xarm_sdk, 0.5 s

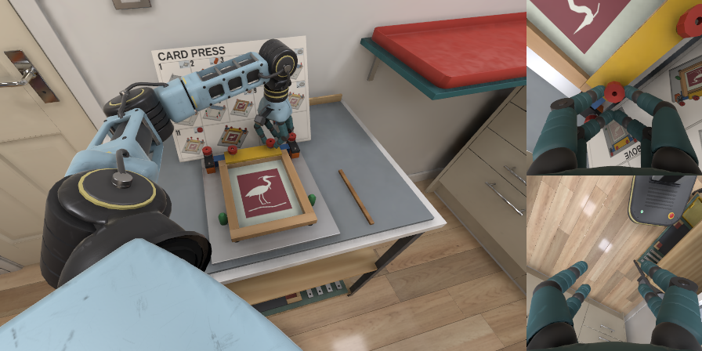R 336 -324 153, 0 0 -100, -13 99 0, 70, tips 19 -43 131, 19 43 131, -19 43 131, -19 -43 131. L 485 412 83, -1 0 -100, -28 96 0, 20, tips 19 18 131, 19 -18 131, -19 -7 127, -19 5 127. Base. Head 46 50. Camera 106 56 534, 44 47 -77, 72 -69 0
right.set_servo_cartesian([336.0, -324.0, 152.6, 179.8, -0.2, -172.7])
right.set_gripper_position(534)
right.move_thumb(18.6, -43.0, 131.3)
right.move_index(18.6, 43.3, 131.0)
right.move_middle(-18.6, 43.3, 131.0)
right.move_ring(-18.6, -43.3, 131.0)
left.set_servo_cartesian([484.9, 411.6, 83.1, 179.9, -0.3, -163.8])
left.set_gripper_position(149)
left.move_thumb(18.8, 18.0, 130.7)
left.move_index(18.6, -17.8, 130.9)
left.move_middle(-18.6, -6.5, 127.2)
left.move_ring(-18.6, 5.0, 127.0)
base.move(0.0, 0.0, 0.0)
head.move(46.5, 49.9)

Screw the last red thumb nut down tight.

right.set_servo_cartesian([335.7, -324.0, 152.7, 179.7, -0.2, -172.7])
right.set_gripper_position(532)
right.move_thumb(18.6, -43.2, 131.3)
right.move_index(18.6, 42.9, 130.7)
right.move_middle(-18.6, 42.9, 130.7)
right.move_ring(-18.6, -42.8, 130.7)
left.set_servo_cartesian([477.4, 390.7, 83.1, 180.2, -0.1, -238.8])
left.set_gripper_position(30)
left.move_thumb(18.8, -5.2, 119.8)
left.move_index(18.6, 17.2, 111.9)
left.move_middle(-18.6, 15.1, 114.0)
left.move_ring(-18.6, -16.5, 113.7)
